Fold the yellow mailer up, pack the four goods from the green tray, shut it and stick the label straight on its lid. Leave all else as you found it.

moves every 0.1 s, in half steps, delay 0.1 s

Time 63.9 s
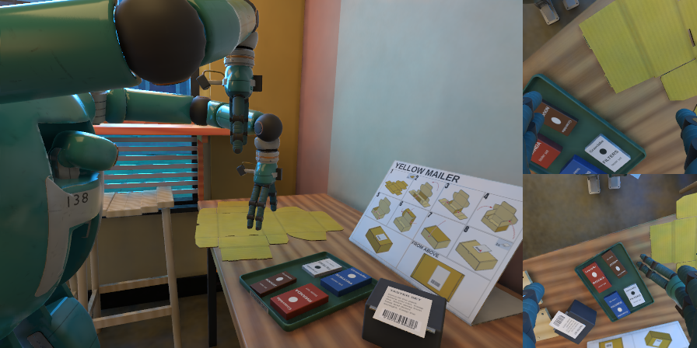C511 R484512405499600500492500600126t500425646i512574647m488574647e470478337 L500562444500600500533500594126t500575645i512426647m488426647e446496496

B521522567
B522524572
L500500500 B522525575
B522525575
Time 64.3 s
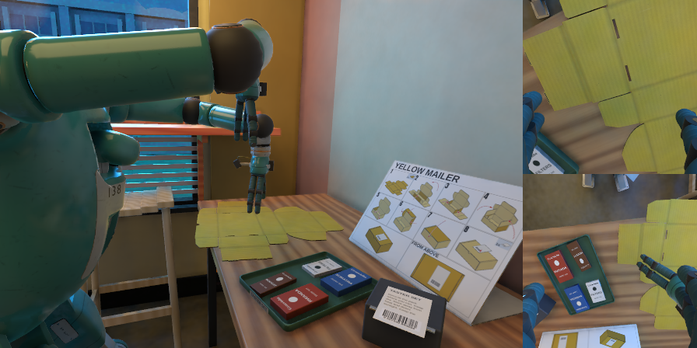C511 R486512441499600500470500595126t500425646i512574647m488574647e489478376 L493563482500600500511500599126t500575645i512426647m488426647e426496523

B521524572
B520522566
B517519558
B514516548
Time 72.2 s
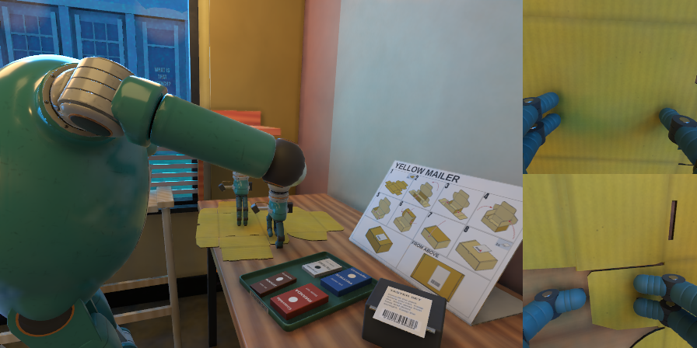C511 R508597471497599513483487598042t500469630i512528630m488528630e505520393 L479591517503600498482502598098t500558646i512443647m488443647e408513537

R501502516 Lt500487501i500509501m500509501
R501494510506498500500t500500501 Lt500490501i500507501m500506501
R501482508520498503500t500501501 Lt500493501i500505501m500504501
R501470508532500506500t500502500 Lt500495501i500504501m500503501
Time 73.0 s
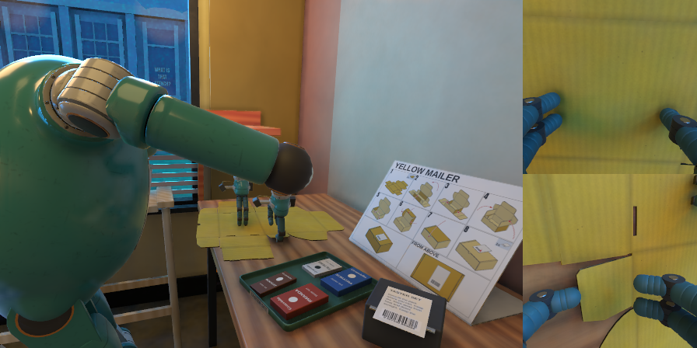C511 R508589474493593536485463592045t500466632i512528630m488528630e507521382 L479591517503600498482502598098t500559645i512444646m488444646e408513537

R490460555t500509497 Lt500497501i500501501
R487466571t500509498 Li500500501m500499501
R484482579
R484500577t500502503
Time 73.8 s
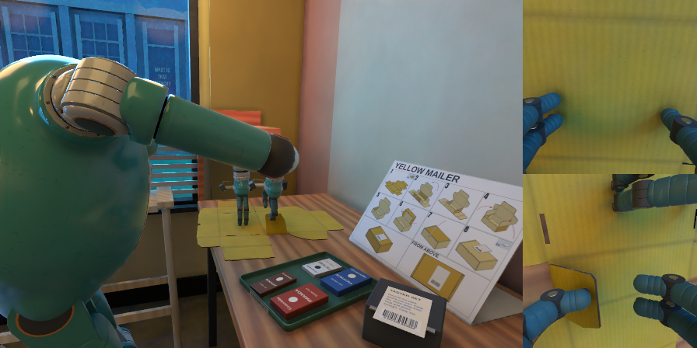C511 R504584500493594532484467593037t500474629i512528630m488528630e502519405 L479591518503600498482502598098t500559645i512444646m488445646e408513537

R498564534472500494500t500497501
R500558522476500496500
R501534510486502497500t500498500
R504502500t500498501
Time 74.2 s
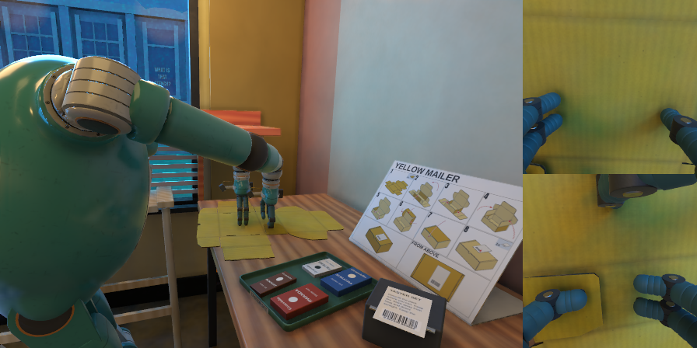C511 R503595505497599514483486598040t500471629i512528630m488528630e487519428 L479591518503600498482502598098t500559645i512444646m488445646e408513537

R507466484500500500500e536480471
R510430467500500500500e560462444
R508416450t500500501
R492432439t500501500
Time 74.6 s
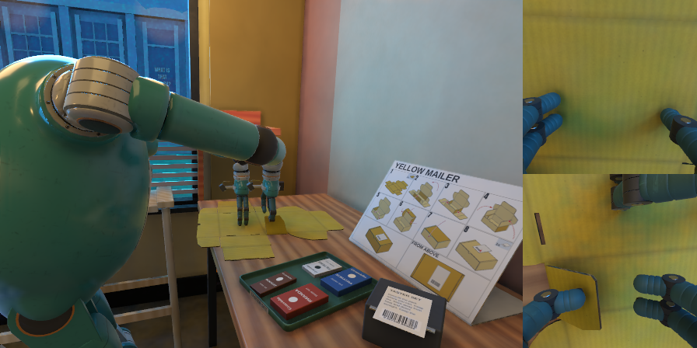C511 R503585500498599513483486598041t500470630i512528630m488528630e493515422 L479591518503600498482502598098t500559645i512444646m488445646e408513537

R465468433
R441498428
R431510425
R429512427
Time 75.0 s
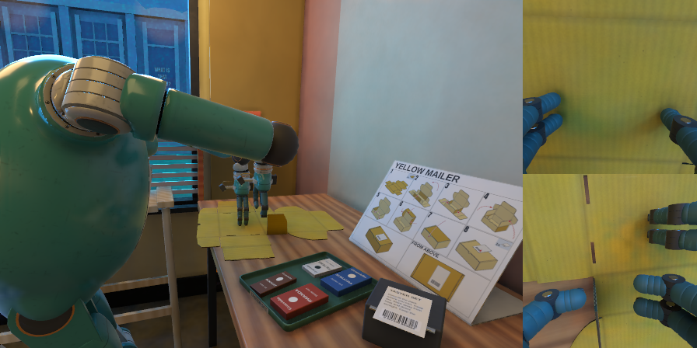C511 R492579483498599514483486598041t500470630i512528630m488528630e505513402 L479591518503600498482502598098t500559645i512444646m488445646e408513537

R429512427e514506447
R429514429
R428518437
R428528447
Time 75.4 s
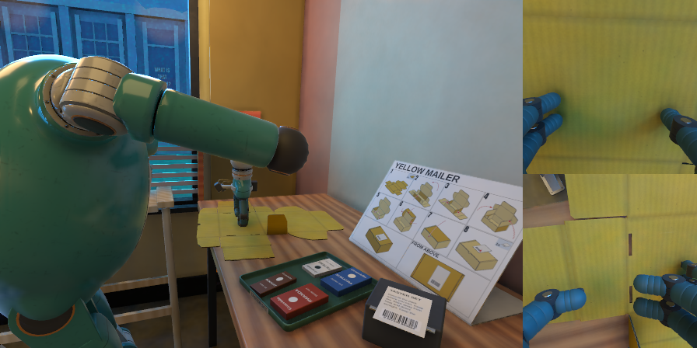C511 R476582467498599514483486598041t500470630i512528630m488528630e507515392 L479591518503600498482502598098t500559645i512444646m488445646e408513536

R432540465
R435550479
R441552490
R452544494
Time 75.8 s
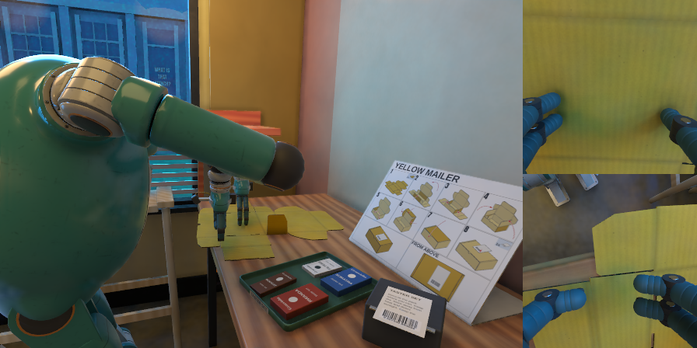C511 R463589462497599513483486598041t500470630i512528630m488528630e505521391 L479591518503600498482502598098t500559645i512444646m488445646e408513536

R474524498
hold
hold
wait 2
R504504502
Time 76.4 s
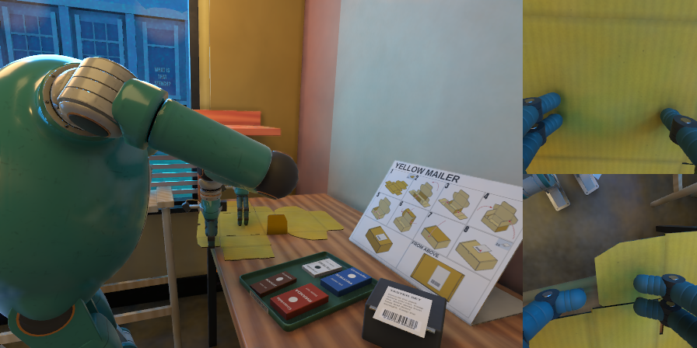C511 R458593461497599513483486598041t500470630i512528630m488528630e503526393 L479591518503600498482502598098t500559645i512444646m488445646e408513536

R506504502
R506504502
hold
R502502502
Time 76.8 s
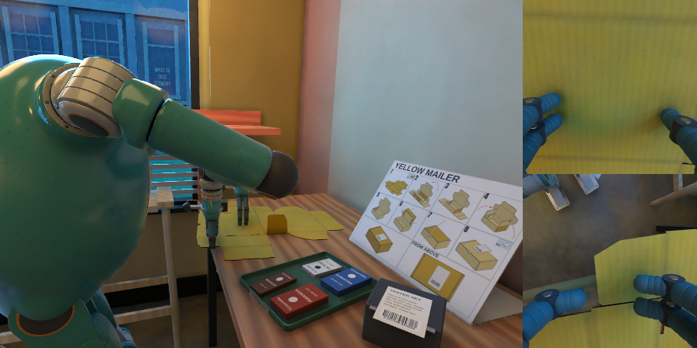C511 R459594461497599513483486598041t500470630i512528630m488528630e503526393 L479591518503600498482502598098t500559645i512444646m488445646e408513536

hold
R502506504
R503520508500498500500
R503530514
R501522520
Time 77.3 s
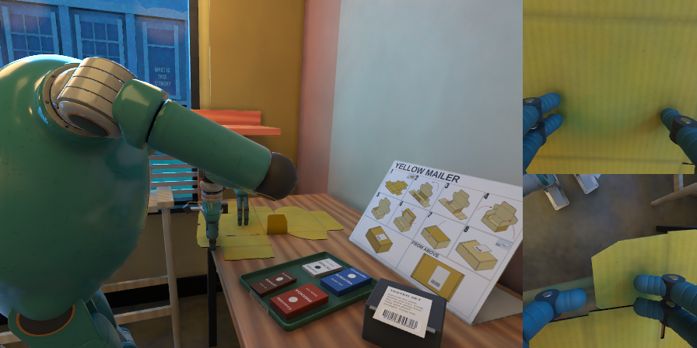C511 R459597462497599513482487598040t500471629i512528630m488528630e501528394 L479591518503600498482502598098t500559645i512444646m488445646e408513536

R498508524
R501500518
R503492510504500500500
R503480510518500503500
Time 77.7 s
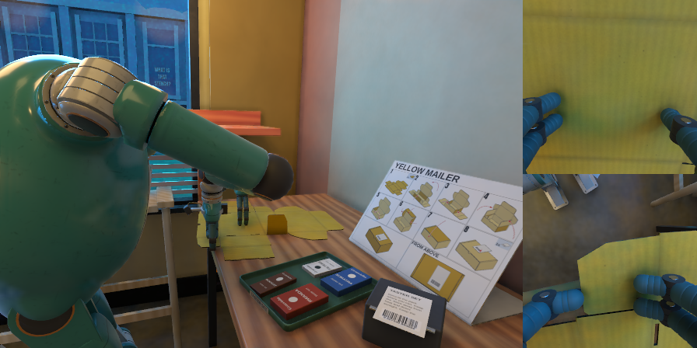C511 R458597465497599513482487598043t500468630i512528630m488528630e501528396 L479591518503600498482502598098t500559645i512444646m488445646e408513536

R501470510532500506500t500504499
R501464512536500507500t500506498e516496445
R501462518532498506500t500508498
R498462528522498504500t500509498
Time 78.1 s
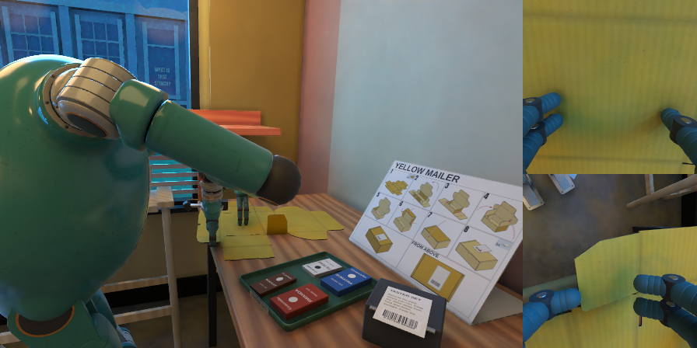C511 R458590466493594534483466592045t500466631i512528630m488528630e504527386 L479591518503600498482502598098t500560645i512445646m488445646e408513537

R497460538514500501500t500510498
R494462554t500510498
R493466568t500509499
R490480577t500506501
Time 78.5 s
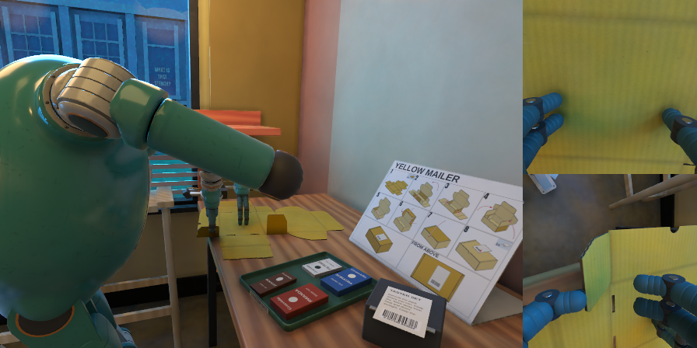C511 R457581475493592539484460590035t500476626i512528630m488528630e504524392 L480591518504600498483503598098t500561645i512446646m488446647e408513537

R488496577t500501503
R489514573494500500500t500497504
R491530568486500499500t500495504
R492544558478500496500t500495503
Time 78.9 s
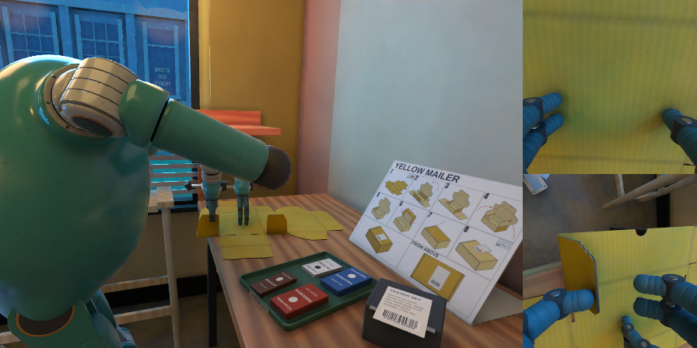C511 R454582488493593536483464592034t500477628i512528630m488528630e500525403 L480591518503600498483503598098t500561645i512446646m488446646e408513537

R493556548474500496500t500495502
R496562534474500496500t500495501
R498556522476500494500t500496501
R501536510486500497500
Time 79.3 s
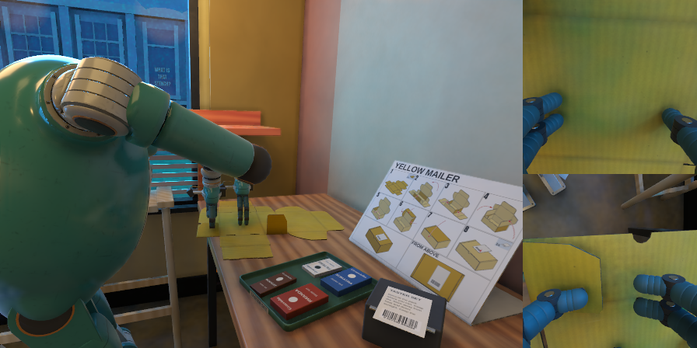C511 R453595497497599516482484597040t500471629i512528630m488528630e488526422 L480591518503600498483503598098t500561645i512446646m488446646e408513537

R502506502
R505470486500500500500e519480491
R508432471
R515414455500500500500
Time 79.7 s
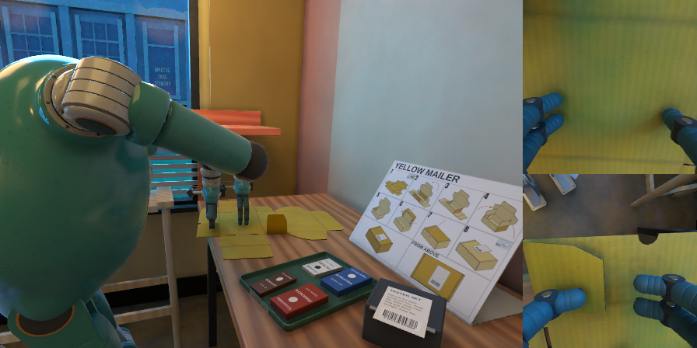C511 R453590495498599513482487597041t500470631i512528630m488528630e488524423 L480591518503600498483503598098t500561645i512446646m488446646e408513537

R522428441t500501499
R541458431498500500500
R560484422496500500500
R566496419494500502500t500501499
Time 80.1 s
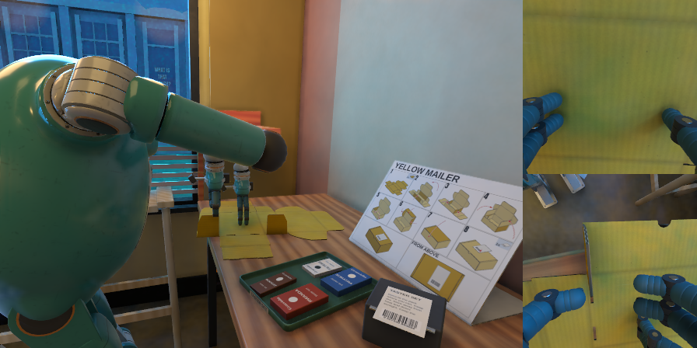C511 R462577480498599513482487598041t500470630i512528630m488528630e501517409 L480591518503600498483503598098t500561645i512446646m488446646e408513537

R566498419494500502500
R566502421494500500500e534480414
R564508422
R557522430496500500500
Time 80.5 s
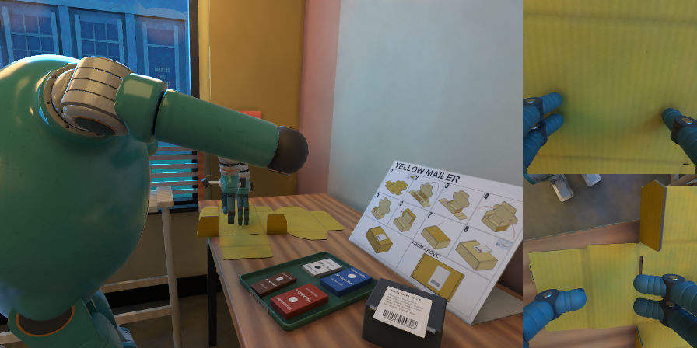C511 R474577464498600510482490598040t500471629i512528630m488528630e507514394 L480591518503600498483503598098t500561645i512446646m488446646e408513537

R553538438
R546554447
R538560453
R535560458
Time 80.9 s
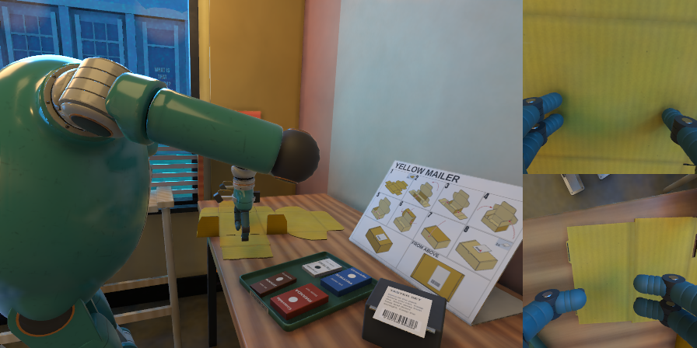C511 R485587449498600508482491598040t500471629i512528630m488528630e509516375 L480591518503600498483503598098t500561645i512446646m488446646e408513537

R531550464
R518530479
hold
R502502502
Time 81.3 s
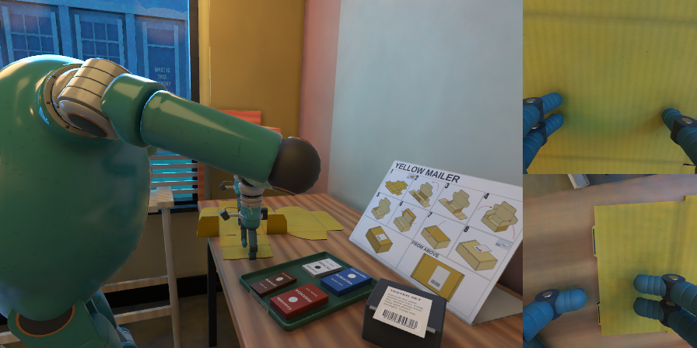C511 R488594444498600508482491598040t500471629i512528630m488528630e508518370 L480591518503600498483503598098t500561645i512446646m488446646e408513537

hold
R502506504
R497520508498502500500
R493532514498504500500
R492524522
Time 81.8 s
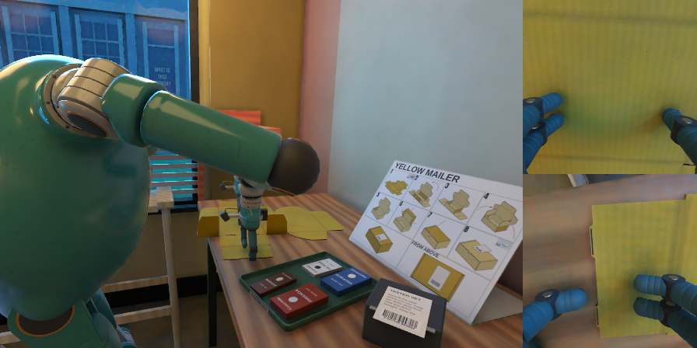C511 R488595445499600508482492598040t500471629i512528630m488528630e508519371 L480591518503600498483503598098t500561645i512446646m488446646e408513537

R494508524
R497498516t500500501
R499488510502500502500
R499474510506500502500
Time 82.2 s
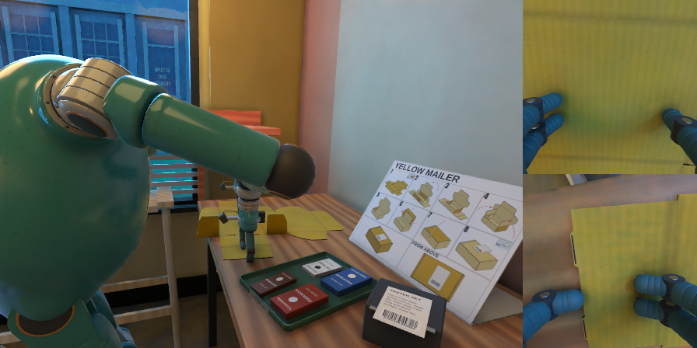C511 R487598448499600507484493598043t500468629i512528630m488528630e507521375 L480591518503600498483503598098t500561645i512446646m488446646e408513537

R499462514510500501500t500504500
R499460520514500503500t500505499
R498460526516500503500t500507498
R496458534520500503500t500509497e505482490
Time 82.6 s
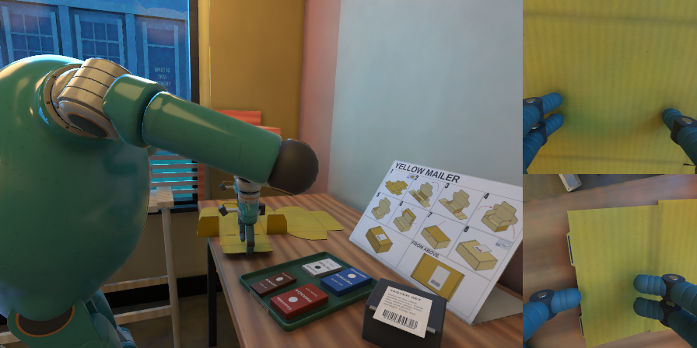C511 R487591449498599512484487598046t500465632i512528630m488528630e508518372 L480591518503600498483503598098t500561645i512446646m488446646e408513537

R495458544524500504500t500511497
R492460560524498504500t500513496
R489468571522498504500t500514497
R488482579520500505500t500513499
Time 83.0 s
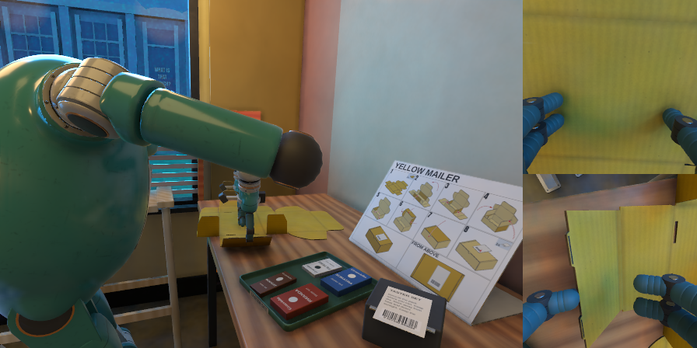C511 R485580458496596527484472595041t500470627i512528630m488528630e509515373 L480591518504600498482503598098t500562645i512447646m488446647e408513537

R491498562514500503500
R499516512496500500500t500501502
R506530466480500497500t500497503
R510542447474500496500t500494504
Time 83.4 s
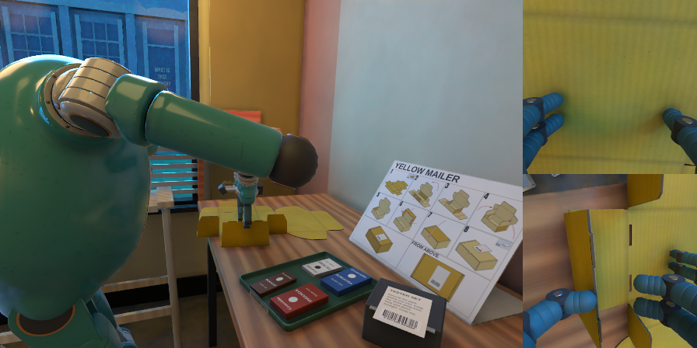C511 R484581465495595529485470594031t500480626i512528630m488528630e509517377 L480591518503600498482503598098t500561645i512446646m488446647e408513537

R512540447476500496500t500494503
R512538449480500497500t500495502
R509532457484500499500t500496501
R506520474490500499500
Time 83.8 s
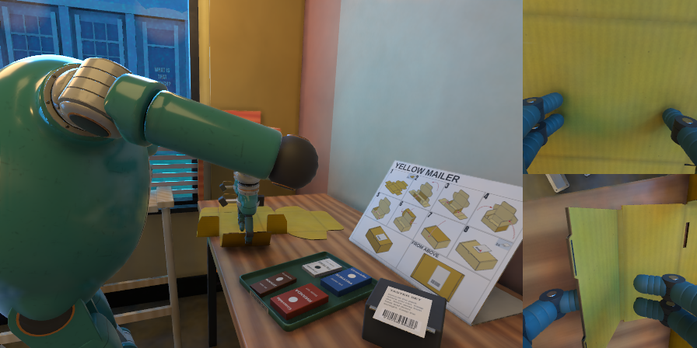C511 R486589453498599514484486598038t500473630i512528630m488528630e508517375 L480591518503600498482503598098t500561645i512446646m488446647e408513537

Rt500499499
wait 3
Rt500501500
Rt500505500i500495500m500495500
hold
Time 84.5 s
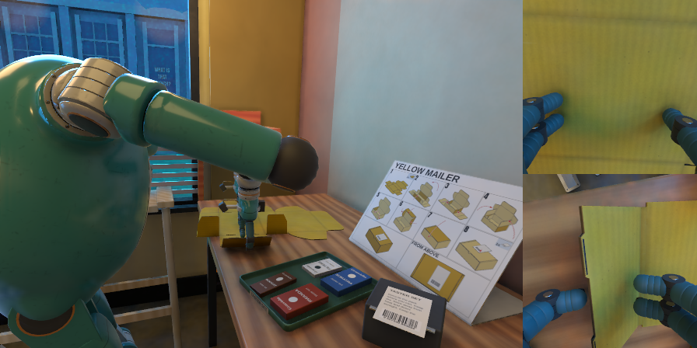C511 R486590451498599511484489598039t500472629i512528630m488528630e508517375 L480591518503600498482503598098t500561645i512446646m488446647e408513537

hold
Rt500502500i500495500m500495500
hold
Rt500502500i500496500m500496500
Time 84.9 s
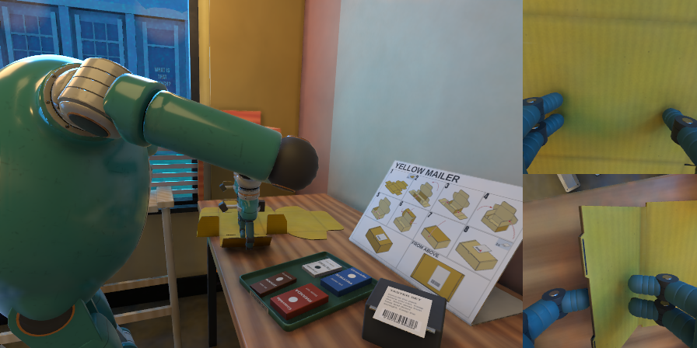C511 R486590451498599511484489598030t500476630i512523630m488523630e508517375 L480591518503600498482503598098t500561645i512446646m488446647e408513537

Rt500503500i500496500m500496500
Rt500503500i500496500m500496500
Rt500504500i500496501m500496501
Rt500504500i500496501m500496501
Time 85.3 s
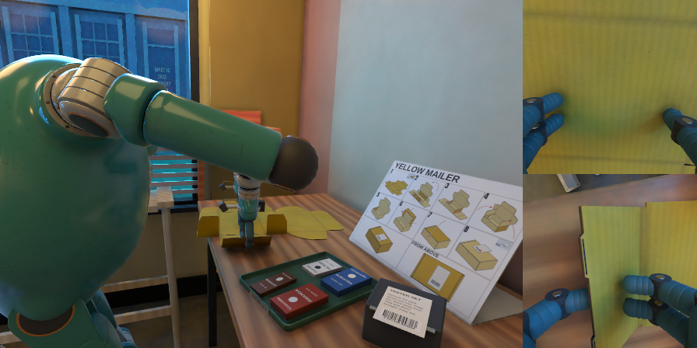C511 R486590451498599511484489598021t500479630i512517630m488517630e508517375 L480591518503600498482503598098t500561645i512446646m488446647e408513537

Rt500504500i500495500m500495500
Rt500504500i500495500m500495500
Rt500504500i500495500m500495500
Rt500504500i500495500m500495500
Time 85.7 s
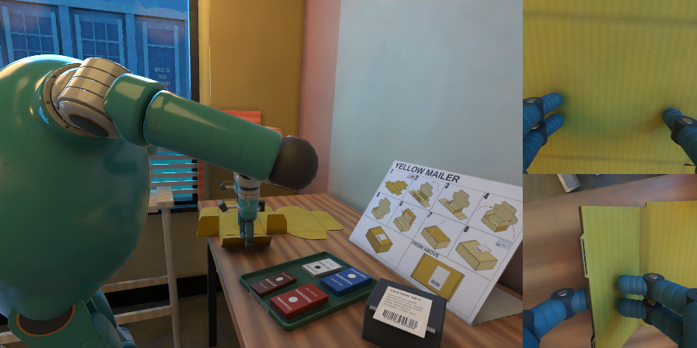C511 R486590451498599511484489598011t500484630i512512631m488512631e508517375 L480591518503600498482503598098t500561645i512446646m488446647e408513537

Rt500500499i500499499m500499499
R502502500t500507495i500494496m500494496
Rt500513490i500489493m500489493
Rt500517488i500486492m500486492
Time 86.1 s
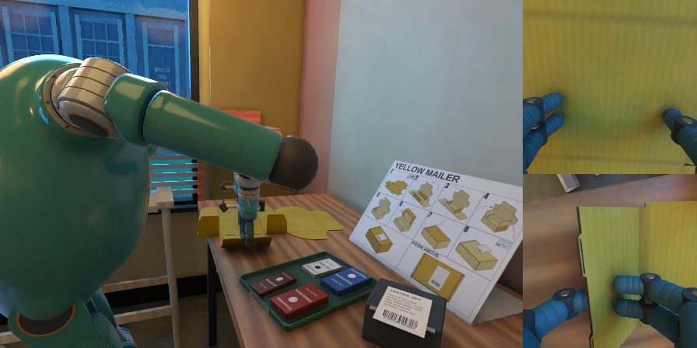C511 R486590451498599512484488598008t500485629i512511630m488510630e508517375 L480591518503600498482503598098t500561645i512446646m488446647e408513537

hold
Rt500516489i500485492m500485492
Rt500515490
hold
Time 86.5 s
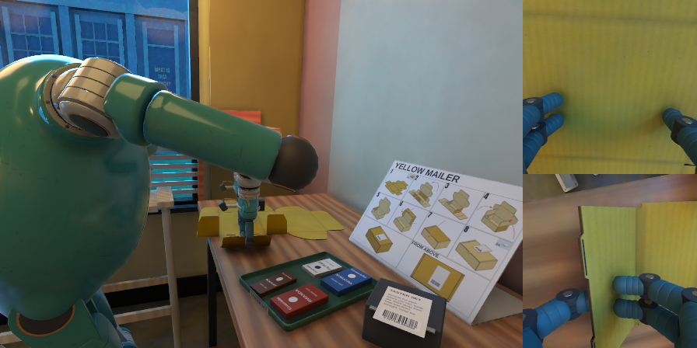C511 R486590452498599512484487598005t500488629i512510630m488510630e508517375 L480591518503600498482503598098t500561645i512446646m488446646e408513537

hold
R500492506
R498470522494500500500
R495454536492500499500
R495450542490500499500
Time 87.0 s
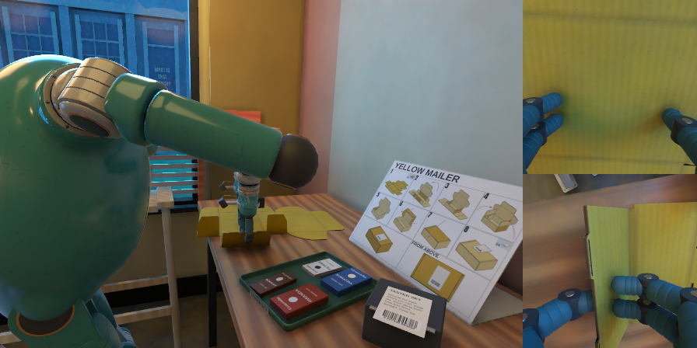C511 R486585455498599511484489598001t500490627i512509630m488509630e509515380 L480591518503600498482503598099t500561645i512446646m488445646e408513537

R494452548490500499500t500512493i500485491m500485491
R492454556490500499500
R491460562490500497500
R491468568490500497500e484474583
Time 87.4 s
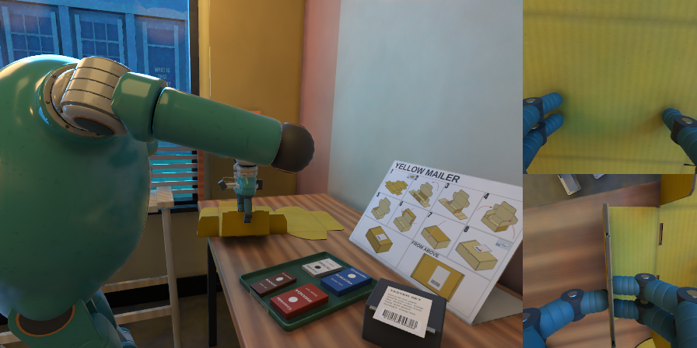C511 R484575465499600504484496599000t500491626i512507630m488507630e508510395 L480591518503600498482503598099t500561645i512446646m488445646e408513537

R489478571490500499500
R488486575490500499500t500512494i500485489m500484489
R489494573490500499500
R489498569492500497500t500512496i500484488m500483488
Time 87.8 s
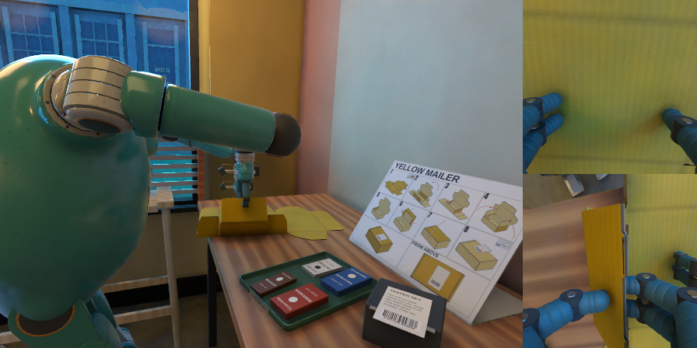C511 R482570477500600497484503599000t500491625i512508632m488508632e504507409 L480591518503600498482503598099t500561645i512446646m488445646e408513537

R496500534498500500500
R504502478506500500500
R511506439512500503500t500511497i500483486m500482486
R511512427516500503500
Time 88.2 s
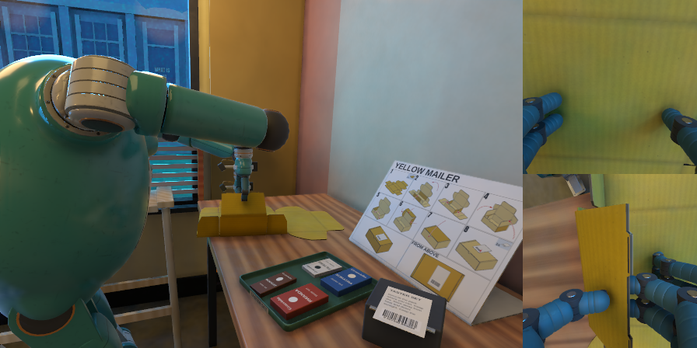C511 R482569481501600495484505599000t500491626i512508632m488508632e503507410 L480591518503600498482503598099t500561645i512445646m488445646e408513537

R511516431516500503500
R511522437514500503500
R507520456510500503500
R503512482
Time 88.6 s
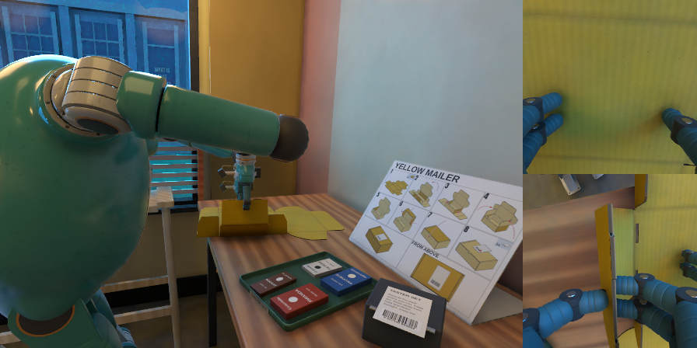C511 R484572467499600505484495599000t500490627i512506630m488506630e508510393 L480591518503600498482503598099t500561645i512446646m488445646e408513537

Ri500486490m500486489
hold
Ri500487490
Rt500506498i500494496m500493495
Rt500499500i500500499m500499500
Rt500498500i500502500m500502500
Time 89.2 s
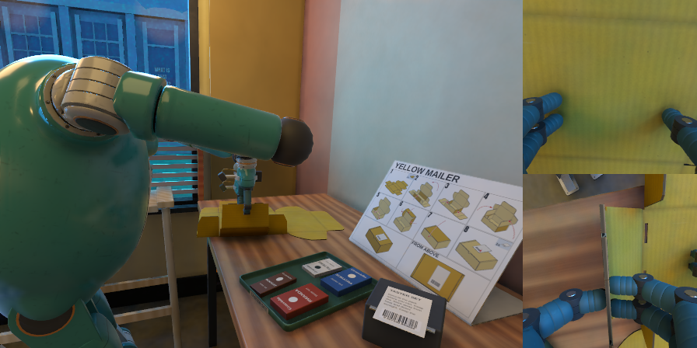C511 R484572466499600506484494599000t500490627i512505630m488505630e509510392 L480591518503600498482503598099t500561645i512446646m488445646e408513537

Rt500497500i500503500m500503500
Rt500496500i500504500m500504499
Rt500491502i500511500m500511500
Rt500484501i500518500m500519500
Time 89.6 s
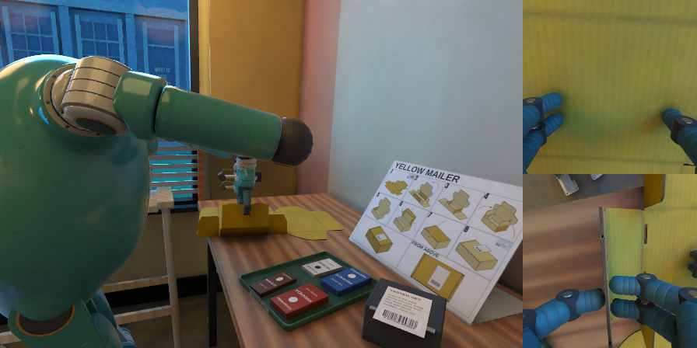C511 R484572466499600506484494599006t500486628i512509630m488509630e509510392 L480591518503600498482503598099t500561645i512446646m488445646e408513537

Rt500484502i500517500m500517500
Rm500511500
Rt500497501
R504480496502500500500i500502501e507482492
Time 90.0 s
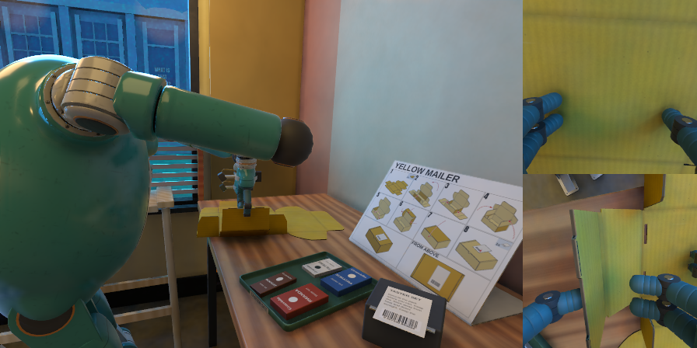C511 R484572466499600506484494599039t500470630i512526630m488526630e509510392 L480591518503600498482503598099t500561645i512446646m488445646e408513537

R505448488504500500500
R526446498502500500500t500501499
R557476522494500500500
R577506544490500499500 L492516499
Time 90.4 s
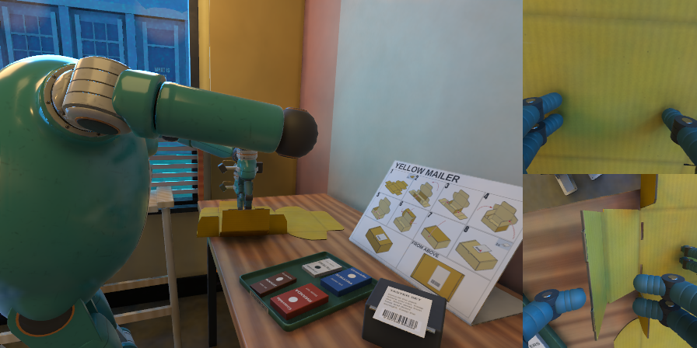C511 R488564465499600508484492598040t500471630i512528631m488528630e510504391 L480591518503600498482503598099t500561645i512446646m488445646e408513537

R580522552488500499500 L494492504502500504500
R568532555490500499500 L495466508
R548542558494500498500 L499442510502502500500t500499500
R528550556 L499454508i500499500
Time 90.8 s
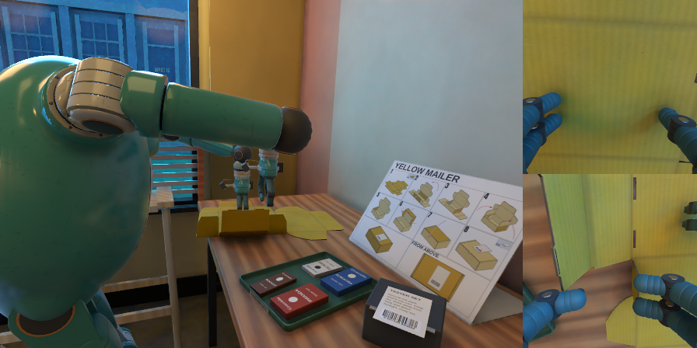C511 R503568476499600500484500599040t500471629i512528631m488528630e506505404 L479586519502600499483502598096t500557646i512444647m488444647e407509539

R518554553 L500484502502500502500m500499500
R511542539500500500500
R503522516
hold
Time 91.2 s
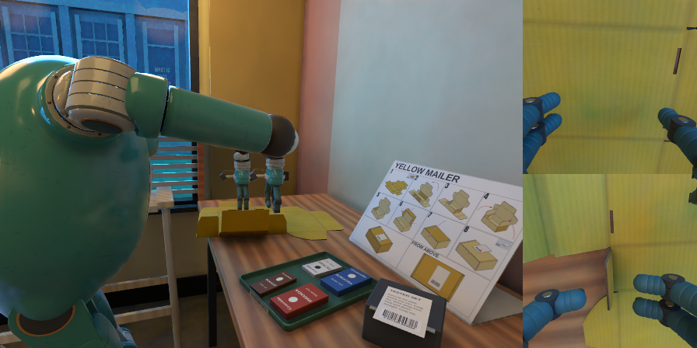C511 R507577486499600499484501599040t500471629i512528631m488528630e501509413 L479582520501600500483500599097t500557646i512444647m488444647e408508539

hold
hold
R500506500
hold
